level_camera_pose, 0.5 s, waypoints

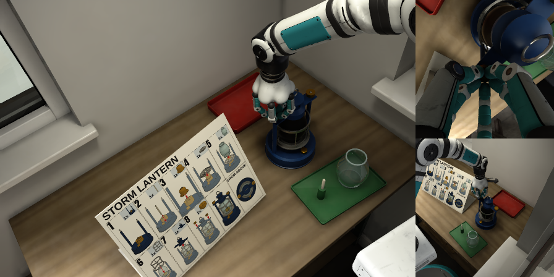R 87 832 726, 5 100 5, 39 2 -92, 14, tips 0 -15 146, 13 -5 146, 8 12 146, -9 12 147, -14 -3 146. Base. Camera 1065, -9 78 61, 99 12 0
R522708431505600505539502408014t500500500i500500500m500500500r500500500l500500500 B500500500

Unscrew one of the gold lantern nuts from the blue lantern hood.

R522707432506600504461506408014t500501500i510493504m501500501r500500499l500498501
